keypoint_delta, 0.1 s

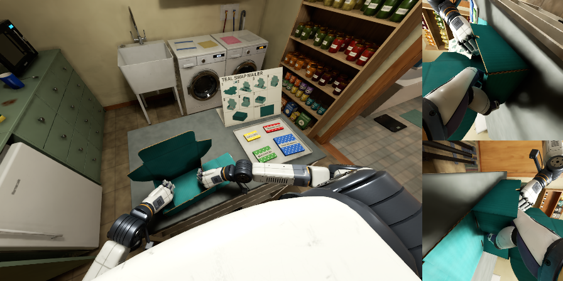R -36 655 283, -45 67 59, -79 2 -62, 0, tips 16 43 123, 20 56 125, 2 50 125, -12 47 121, -28 50 109. L -217 638 198, -36 73 58, -86 -2 -51, 30, tips 14 -26 123, 21 -70 125, 4 -71 124, -13 -69 121, -27 -72 110. Base. Head -23 53. Camera 683, 0 79 61, 100 0 0

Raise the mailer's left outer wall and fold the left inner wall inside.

R504511501497498502497498501t504533481i500478490m503490495r501497498l500500500 L498501500527501516482499488t503479494i499510498m500505499r500503500l500503500 B500500500 E499500
